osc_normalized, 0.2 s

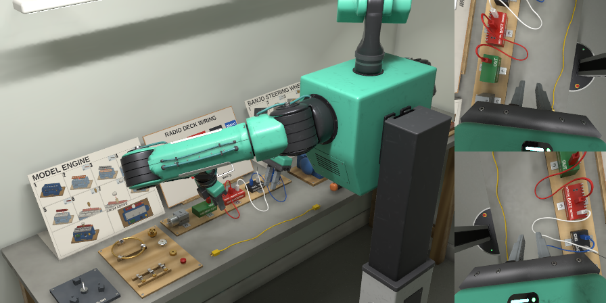R 463 -22 112, -1 33 -94, 100 -1 -2, 24. L 474 204 117, 4 -36 -93, -100 0 -4, 23. Base. Camera -846 1154 1202, 70 -53 -48, -61 -79 -3

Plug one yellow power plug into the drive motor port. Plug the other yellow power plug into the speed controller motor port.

[-0.082, -0.124, 0.012, -0.240, 0.011, 0.000, 0.57, -0.086, 0.075, 0.005, 0.217, -0.003, -0.002, 0.57, 0.000, 0.000, 0.000]
